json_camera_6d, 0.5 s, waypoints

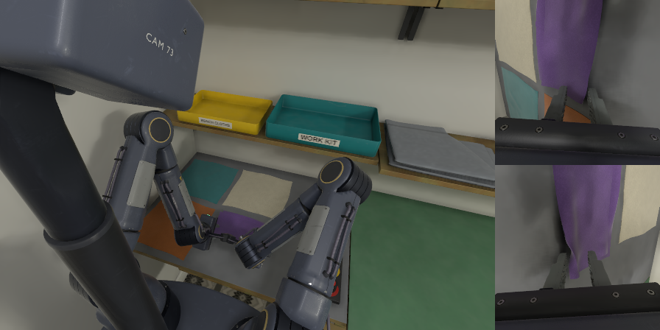R 53 287 913, 20 23 95, 25 -95 17, 30. L -123 247 959, 20 22 95, -26 95 -17, 30. Base. Camera 819, 1 -78 -62
{"right": {"position": [0.053, 0.287, 0.913], "rotation": [-0.946, -0.208, 0.251, 0.255, -0.952, 0.172], "gripper": 0.030}, "left": {"position": [-0.123, 0.247, 0.959], "rotation": [0.944, 0.214, -0.251, -0.260, 0.951, -0.167], "gripper": 0.030}, "base": [0.000, 0.000, 0.000]}

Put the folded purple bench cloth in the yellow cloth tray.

{"right": {"position": [0.049, 0.296, 0.902], "rotation": [-0.945, -0.208, 0.251, 0.255, -0.952, 0.172], "gripper": 0.030}, "left": {"position": [-0.128, 0.256, 0.949], "rotation": [0.944, 0.214, -0.251, -0.259, 0.952, -0.165], "gripper": 0.030}, "base": [0.000, 0.000, 0.000]}
